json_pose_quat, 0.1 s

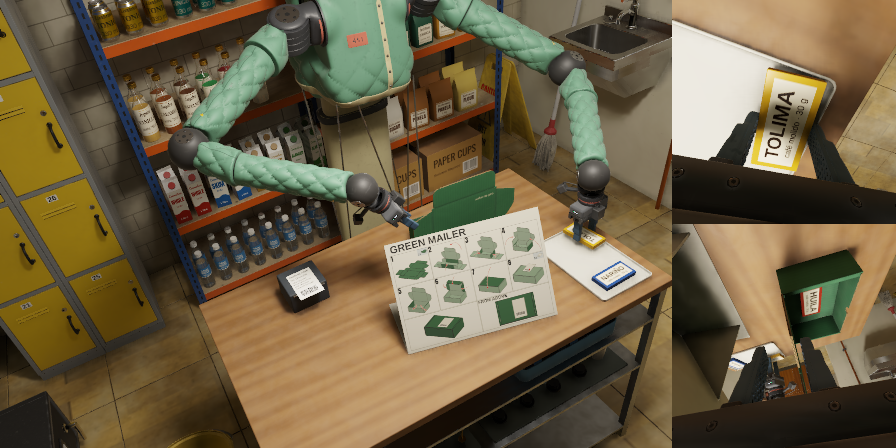R 707 -155 1015, -3 63 -78, -100 1 5, 37. L 830 356 835, 0 0 -100, -20 98 0, 55. Base. Camera 1894 -668 2058, -76 19 -62, 35 92 -15
{"right": {"position": [0.707, -0.155, 1.015], "rotation": [0.219, -0.658, 0.676, 0.250], "gripper": 0.037}, "left": {"position": [0.830, 0.356, 0.835], "rotation": [0.001, 0.102, -0.995, 0.001], "gripper": 0.055}, "base": [0.000, 0.000, 0.000]}

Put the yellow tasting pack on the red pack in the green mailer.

{"right": {"position": [0.707, -0.156, 1.015]}, "left": {"position": [0.829, 0.356, 0.883], "rotation": [0.002, 0.023, -1.000, 0.000], "gripper": 0.052}}
